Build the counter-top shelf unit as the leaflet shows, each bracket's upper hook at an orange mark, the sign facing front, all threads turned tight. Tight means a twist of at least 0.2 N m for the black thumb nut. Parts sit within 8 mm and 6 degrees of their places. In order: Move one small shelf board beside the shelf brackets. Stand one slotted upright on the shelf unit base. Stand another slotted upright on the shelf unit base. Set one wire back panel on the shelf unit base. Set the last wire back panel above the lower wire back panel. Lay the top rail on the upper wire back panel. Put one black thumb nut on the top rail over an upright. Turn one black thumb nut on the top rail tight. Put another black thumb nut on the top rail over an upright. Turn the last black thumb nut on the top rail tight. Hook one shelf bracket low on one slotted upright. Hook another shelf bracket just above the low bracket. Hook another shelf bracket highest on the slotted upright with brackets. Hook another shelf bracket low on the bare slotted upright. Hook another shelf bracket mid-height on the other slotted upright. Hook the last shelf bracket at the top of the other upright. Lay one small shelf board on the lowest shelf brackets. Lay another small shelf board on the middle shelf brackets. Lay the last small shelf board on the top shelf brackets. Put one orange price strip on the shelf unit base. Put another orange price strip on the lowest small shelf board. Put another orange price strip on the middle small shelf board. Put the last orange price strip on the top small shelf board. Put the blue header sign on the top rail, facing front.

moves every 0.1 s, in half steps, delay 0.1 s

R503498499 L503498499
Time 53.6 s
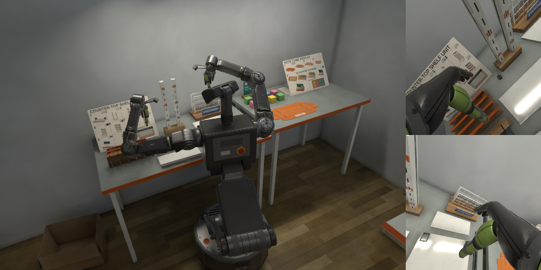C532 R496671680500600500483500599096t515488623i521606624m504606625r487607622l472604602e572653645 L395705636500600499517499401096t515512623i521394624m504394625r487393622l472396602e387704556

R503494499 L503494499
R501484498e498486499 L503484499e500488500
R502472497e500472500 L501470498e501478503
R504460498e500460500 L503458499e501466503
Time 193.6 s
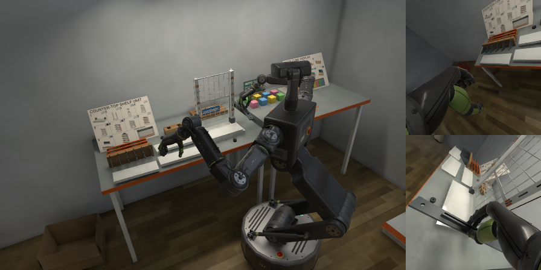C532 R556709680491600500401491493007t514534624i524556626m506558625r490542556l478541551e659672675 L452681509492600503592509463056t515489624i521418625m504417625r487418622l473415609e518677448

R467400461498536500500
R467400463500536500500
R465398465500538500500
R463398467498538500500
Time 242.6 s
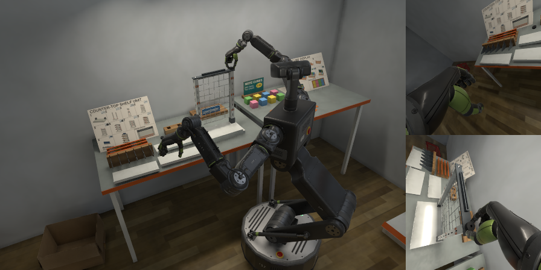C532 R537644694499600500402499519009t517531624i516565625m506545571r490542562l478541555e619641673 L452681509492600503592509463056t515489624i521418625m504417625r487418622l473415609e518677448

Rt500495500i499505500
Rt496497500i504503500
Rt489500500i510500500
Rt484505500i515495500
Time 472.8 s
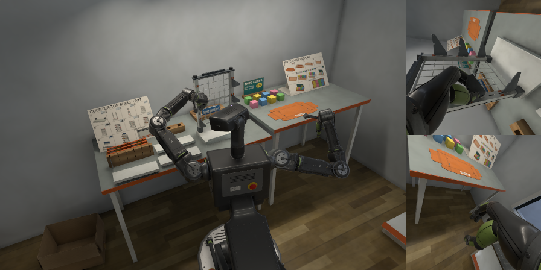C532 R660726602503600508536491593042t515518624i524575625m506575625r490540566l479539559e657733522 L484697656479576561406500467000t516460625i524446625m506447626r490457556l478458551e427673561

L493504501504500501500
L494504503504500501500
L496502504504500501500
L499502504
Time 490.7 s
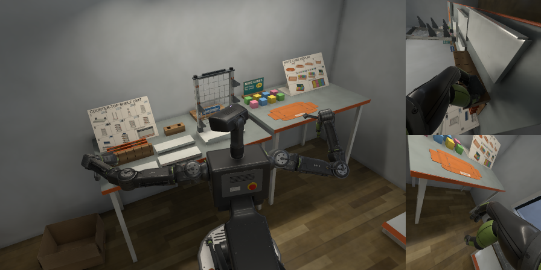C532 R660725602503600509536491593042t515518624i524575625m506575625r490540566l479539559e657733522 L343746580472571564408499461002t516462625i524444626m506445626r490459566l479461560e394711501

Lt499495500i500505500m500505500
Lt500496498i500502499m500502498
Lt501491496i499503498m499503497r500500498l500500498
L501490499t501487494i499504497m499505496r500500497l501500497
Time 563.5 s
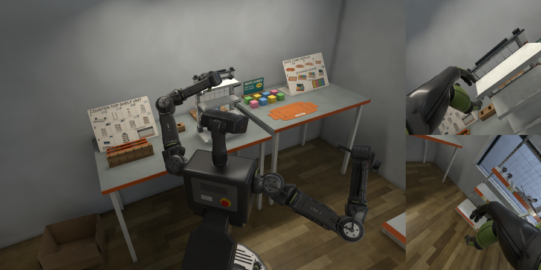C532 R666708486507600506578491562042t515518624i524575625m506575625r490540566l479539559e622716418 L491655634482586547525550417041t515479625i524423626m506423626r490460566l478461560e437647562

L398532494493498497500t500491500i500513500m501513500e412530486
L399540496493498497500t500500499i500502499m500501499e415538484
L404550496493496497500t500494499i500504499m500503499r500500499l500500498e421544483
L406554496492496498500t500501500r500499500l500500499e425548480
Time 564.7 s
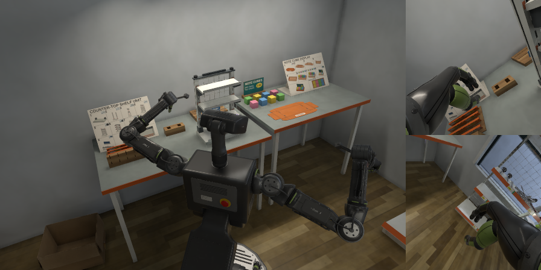C532 R665708486507600506578491562042t515518624i524575625m506575625r490540566l479539559e622716418 L427689630487594533533535412016t515468624i524438625m507438625r490460566l479461560e391681544

L409556497493498497500t500501500m500500501l500501500
L409556497493498497500
L409558497493498497500m500499500
L410558499494498499500
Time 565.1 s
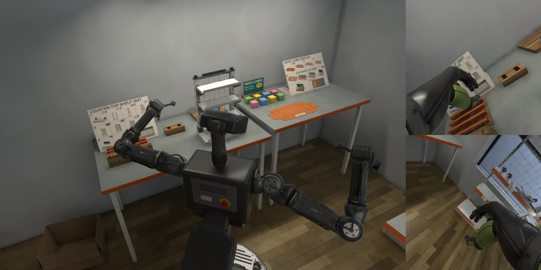C532 R665708486507600506578491562042t515518624i524575625m506575625r490540566l479539559e622716418 L410700629488595528534531411015t515469624i524438625m507438626r490460566l478461560e384692535

L412558498494496499500
L412558498493496497500
L412560495493498497500e491538466
L414562494496498498500e493540469
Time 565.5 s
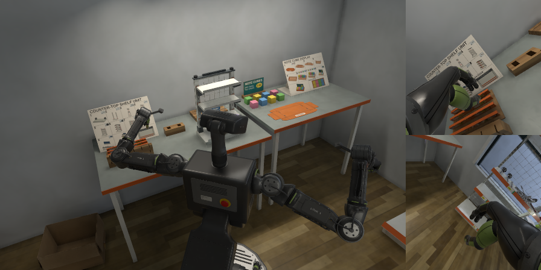C532 R665708486507600506578491562042t515518624i524575625m506575625r490540566l479539559e622716418 L388714628490597523537525411016t515469624i524438625m507438625r490460566l478461560e381700527

L419564494496498498500
L419568491493498497500
L422568487494498499500
L426568482496498498500
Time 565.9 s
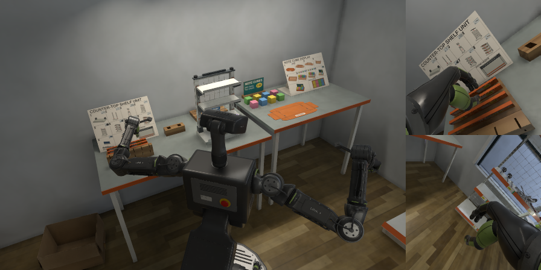C532 R665708486507600506578491562042t515518624i524575625m506575625r490540566l479539559e622716418 L370729625492598519539521410016t515469624i524438625m507438625r490460566l478461560e380706521

L431570479496498498500
L441562480496498498500e500522481
L457548484497498499500
L473530491
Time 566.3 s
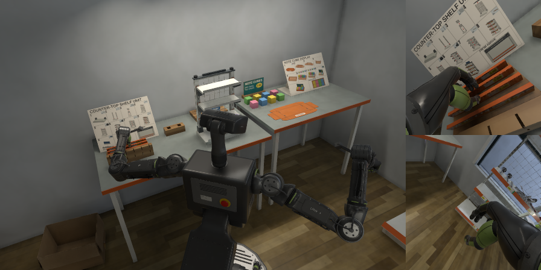C532 R665708486507600506578491562042t515518624i524575625m506575625r490540566l479539559e622715418 L359741621493598517540518410016t515469624i524438625m507438625r490460566l478461560e380710516

L491512496498500501500
L500502500
hold
hold
hold
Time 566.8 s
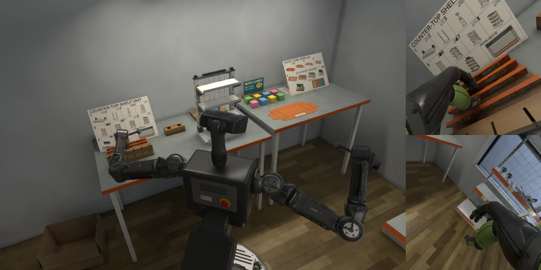C532 R665708486507600506578491562042t515518624i524575625m506575625r490540566l479539559e622715418 L358742620493598516540518410016t515469624i524438625m507438625r490460566l478461560e380710516

hold
hold
L504498502
L507498503
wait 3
L501502502
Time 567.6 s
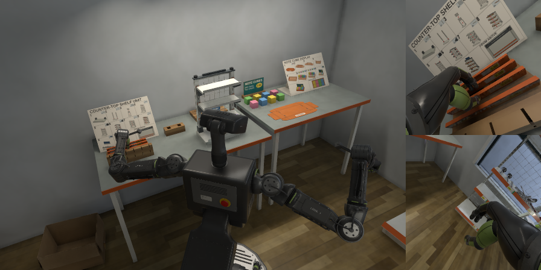C532 R665708486507600506578491562042t515518624i524575625m506575625r490540566l479539559e622715418 L359742621493598516540518410016t515469624i524438625m507438625r490460566l478461560e380710516

L500506504
L501508506499502503500
L504508507
L503508505
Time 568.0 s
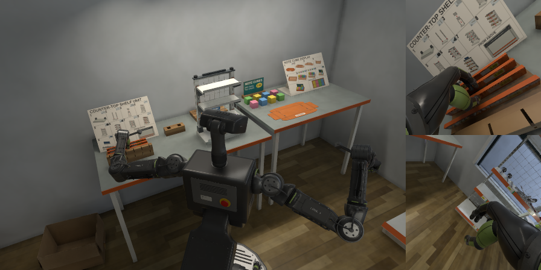C532 R665708486507600506578491562042t515518624i524575625m506575625r490540566l479539559e622715418 L359744621492598516539518410016t515469624i524438625m507438625r490460566l478461560e380709516

L502510503
L502510503
L501510502
L501510502
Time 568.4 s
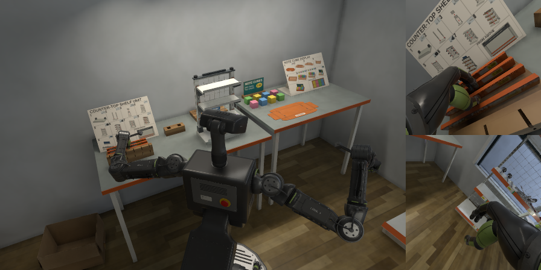C532 R665708486507600506578491562042t515518624i524575625m506575625r490540566l479539559e622715418 L359746622492598516539518410016t515469624i524438625m507438625r490460566l478461560e380709516

L500510500
L501506502
hold
hold
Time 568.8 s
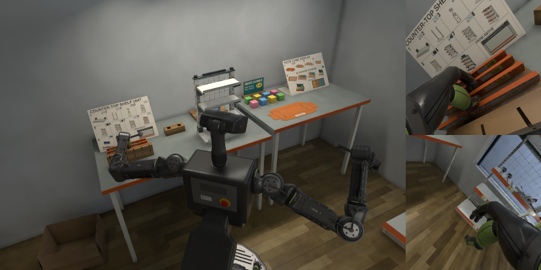C532 R665708486507600506578491562042t515518624i524575625m506575625r490540566l479539559e622715418 L359748622492598516539518410016t515469624i524438625m507438625r490460566l478461560e380709516

Lt500498500i500503500m500503500
Lt500497500i500505500m500505500
hold
Lt500497500i500505500m500505500
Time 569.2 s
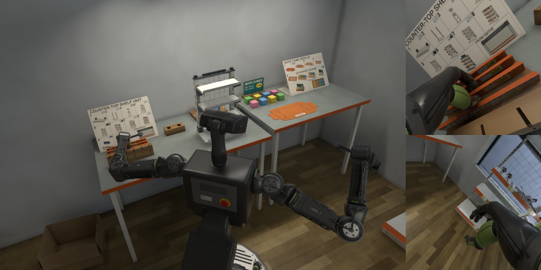C532 R665708486507600506578491562042t515518624i524575625m506575625r490540566l479539559e622715418 L359748622492598516539518410009t515466624i524442625m507442625r490460566l478461560e380709516

Lt500497500i500505500m500505500
Lt500502500i500501500m500505500
Lt500498499i499502499m500501499
Lt501493498i499503498m499502498r500500498l501499498
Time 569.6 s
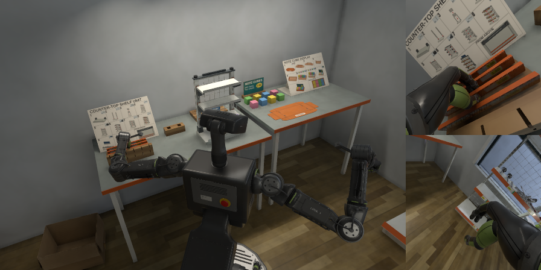C532 R665708486507600506578491562042t515518624i524575625m506575625r490540566l479539559e622715418 L359748622492598516539518410008t515467624i524444626m507444626r490460566l478461560e380709516

Lt501489497i499506498m499504497r500500497
Ll501499497
Li499506498m500506497r500500497
L501488502r500500497l501500498
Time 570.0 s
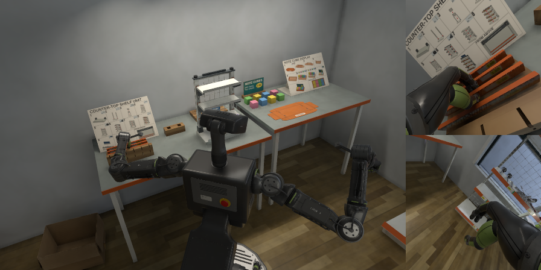C532 R665708486507600506578491562042t515518624i524575625m506575625r490540566l479539559e622715418 L359748622492598516539518410006t515465624i524444625m506444625r490460562l479460556e380709516

L501476502l500500498
L503468501m499505498r500500497l500500498
L503466501
L501462502t500490497r500499497l500499498
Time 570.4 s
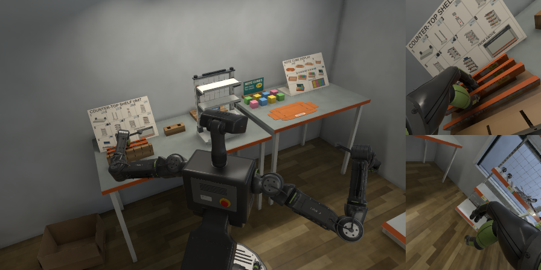C532 R665708486507600506578491562042t515518624i524575625m506575625r490540566l479539559e622715418 L359742622492598516539518410005t515465624i524445625m506444625r490460560l479460554e380708517

L503458501e501500506
L521452499e501502506
R501500502 L548448499r500499498l500499498e501502502
L576452498501500502500
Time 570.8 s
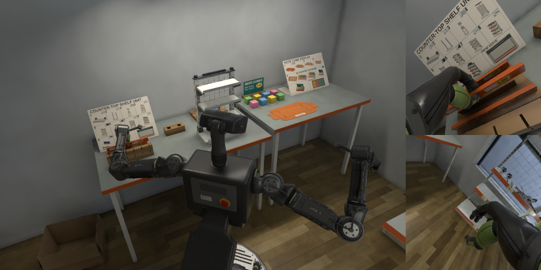C532 R665708486507600506578491562042t515518624i524575625m506575625r490540566l479539559e622716418 L364732621492598516539518410005t515465624i524445625m506444625r490459558l478459552e380708518

L595460498
L603468496501500502500r499499499
L607474495
L607478495502500499500e504490521
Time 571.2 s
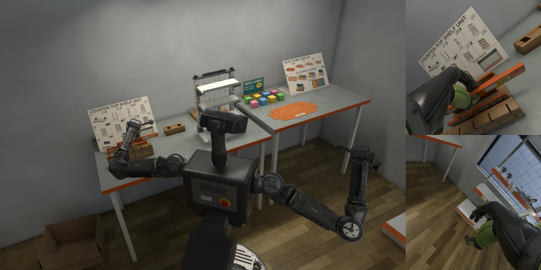C532 R665708486507600506578491562042t515518624i524575625m506575625r490540566l479539559e622715418 L388724620490598518539520410005t515465624i524445625m506444625r490458556l478458551e380706519

L609480494502500499500
L609486494
L609494494501500502500
L609500494
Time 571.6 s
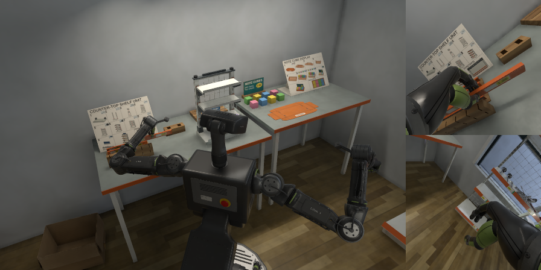C532 R665708486507600506578491562042t515518624i524575625m506575625r490540566l479539559e622716418 L408722618490598520539522411005t515465624i524445625m506444625r490458556l478458551e381701525

L609504494501500502500
L609506494
L607508495502500499500
L607510495502500499500
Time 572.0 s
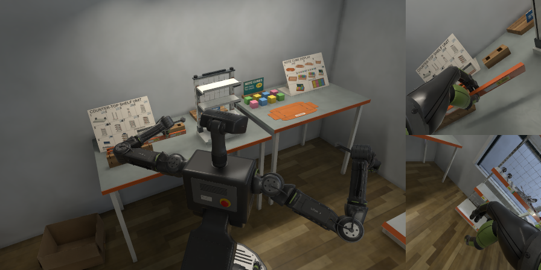C532 R665708486507600506578491562042t515518624i524575625m506575625r490540566l479539559e622716418 L432724617489597521539524411005t515465624i524445625m506444625r490458556l478458551e386692537

L608510497503500501500m500504499r500499500e549440573
L610510496e560436576
L607508495503500501500e572444575
L607512495e581456575
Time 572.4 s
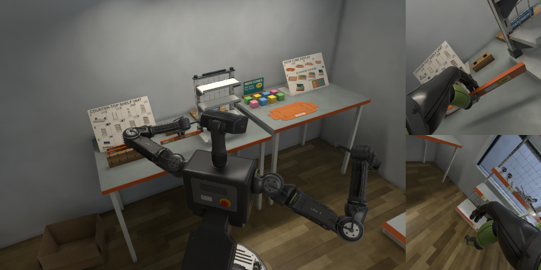C532 R665708486507600506578491562042t515518624i524575625m506575625r490540566l479539559e622716418 L458727615489596524539526412006t515465624i524445625m506444626r490457556l478458551e399679554

L607512498503500501500e591462571
L606514505e600470568
L604518513503500501500e605478560
L602522524
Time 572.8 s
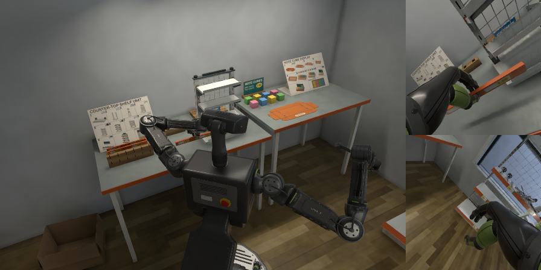C532 R665708486507600506578491562042t515518624i524575625m506575625r490540566l479539559e622715418 L479730616488596525539528412006t515465624i524445625m506444626r490457556l478458551e420672568

L599526531503500501500
L596528535504500500500
L595528536
L593526541504500500500e602518522
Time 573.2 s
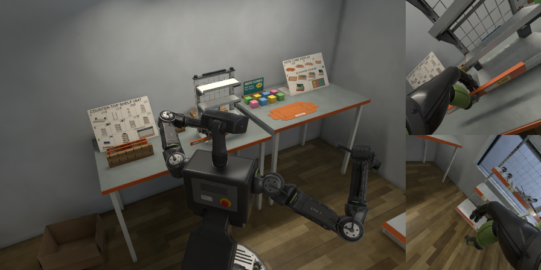C532 R665708486507600505578491562042t515518624i524575625m506575625r490540566l479539559e622716418 L503737624487595527539530413006t515465624i524445625m506444626r490457556l478458551e443675577

L593526544506500501500e604518513
L587524550
L578522555504502500500
L560516552504502500500
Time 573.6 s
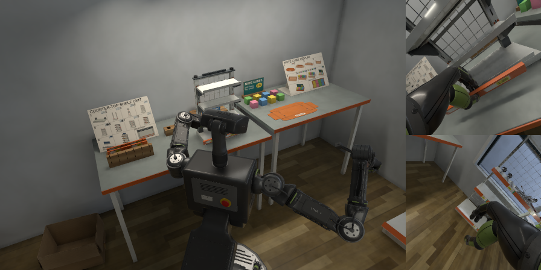C532 R666708486507600505578491562042t515518624i524575625m506575625r490540566l479539559e622716418 L520742634486595529539532414006t515465624i524445625m506444626r490457556l478458551e464681579

L542510542
L521502527503500501500
hold
hold
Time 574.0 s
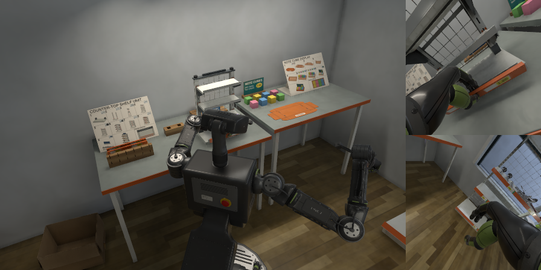C532 R666708486507600505578491562042t515518624i524575625m506575625r490540566l479539559e622715418 L527744640486594530538534414006t515465624i524445625m506444626r490457556l478458551e473684578

hold
L497498499502500499500
hold
hold
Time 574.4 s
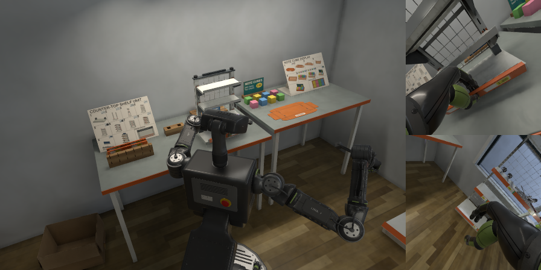C532 R666708486507600505578491562042t515518624i524575625m506575625r490540566l479539559e622715418 L526744640486594531538534414006t515465624i524445625m506444626r490457556l478458551e472684578

hold
hold
hold
L494496499
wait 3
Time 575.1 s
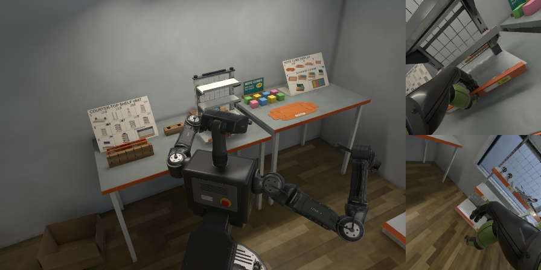C532 R666708486507600505578491562042t515518624i524575625m506575625r490540566l479539559e622715418 L526744640486594531538534414006t515465624i524445625m506444626r490457556l478458551e472684578

L497500502t501491497m500504498
L496500505m500503498
L494500509499498503500t501492498
L495500510t501493498i499504499
L496502509499498503500m500503499
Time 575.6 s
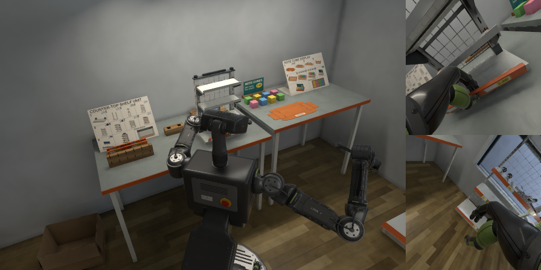C532 R665708486507600505578491562042t515518624i524575625m506575625r490540566l479539559e622716418 L525744641485594531539534414006t515465624i524445625m506444625r490457556l478458551e472685578

L496502509501498502500
L495502510501498502500
L495500510500498500500
L495500510500498500500e505496497
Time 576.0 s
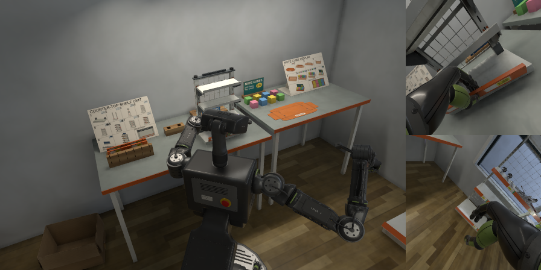C532 R666708486507600505578491562042t515518624i524575625m506575625r490540566l479539559e622716418 L524745644483594531540535415006t515465624i524445625m506444625r490457556l478458551e474686578

L494498509r500500501l500500501
L492498510t501493498
L492498510
L495500508497500499500l501500500
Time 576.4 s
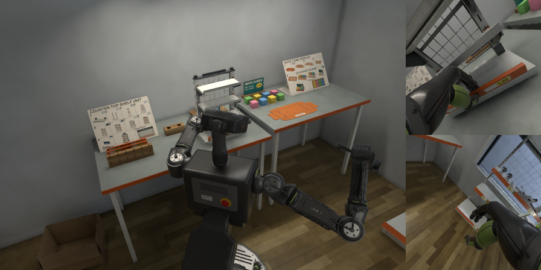C532 R666708486507600505578491562042t515518624i524575625m506575625r490540566l479539559e622715418 L524745646483594531540535415006t515465624i524445626m506444626r490457557l478458552e474686578

L496500505
L497502502496500498500
L497502502496500498500
L497502502496500498500
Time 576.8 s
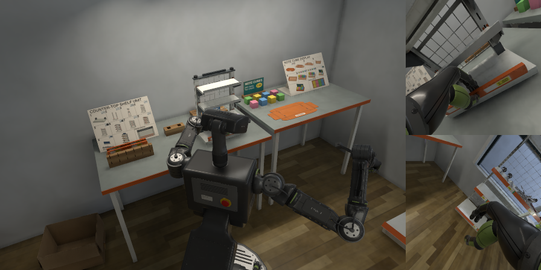C532 R665708486507600506578491562042t515518624i524575625m506575625r490540566l479539559e622715418 L524746646484595527540532414006t515465624i524445626m506444626r490457557l478458552e474686578

L497502502496500498500
L496504500496500498500
L497504499496500498500
L500504500496500498500
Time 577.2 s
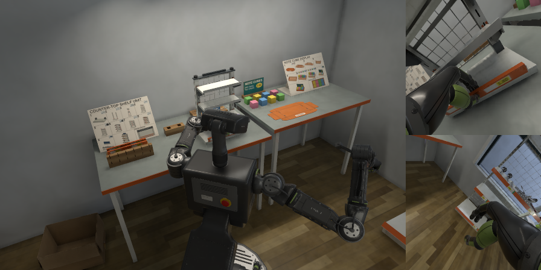C532 R666708486507600505578491562042t515518624i524575625m506575625r490540566l479539559e622715418 L523747646485596525541529413006t515465624i524445626m506444626r490457557l478458552e473687578

L500504500496500498500
L499506498
L497506499497500499500
L497504499497500499500
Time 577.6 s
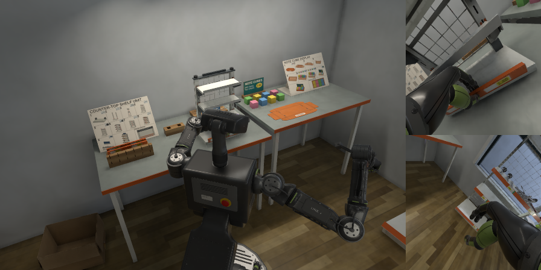C532 R665708486507600505578491562042t515518624i524575625m506575625r490540566l479539559e622715418 L523748646486596522541526413006t515465624i524445626m506444626r490457557l478458552e473688578

hold
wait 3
L500500500t501492498i499505498
L503500501t501493498i499504498
L503500501t500498499i500501499m500501499
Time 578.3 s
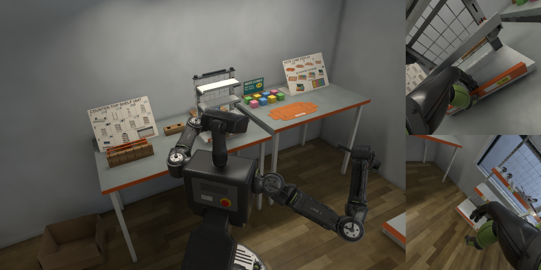C532 R665708486507600506578491562042t515518624i524575625m506575625r490540566l479539559e622715418 L524748646486597522541526413006t515465624i524445625m506444626r490457557l478458552e474688578

Lt500501500i500499500m500499500
Lt500504500i500497500m500497500
Lt500504500i500496500m500496500
Li500497500
